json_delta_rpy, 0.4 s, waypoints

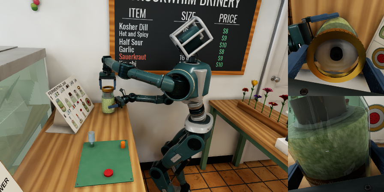R 604 107 862, 61 78 -14, 78 -62 0, 100. L 602 103 997, 0 -1 -100, 89 46 -1, 91. Base. Camera -183 1214 1454, 37 -86 -36, -91 -42 5

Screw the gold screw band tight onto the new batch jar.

{"right": {"position": {"x": 0.5, "y": -0.6, "z": -2.0}, "rotation": {"roll": -0.2, "pitch": 0.2, "yaw": 0.0}, "grip": 0.81}, "left": {"position": {"x": -0.3, "y": 0.0, "z": -18.4}, "grip": 0.74}, "base": {"forward": -0.1, "left": 0.1, "turn_left": 0.0}}
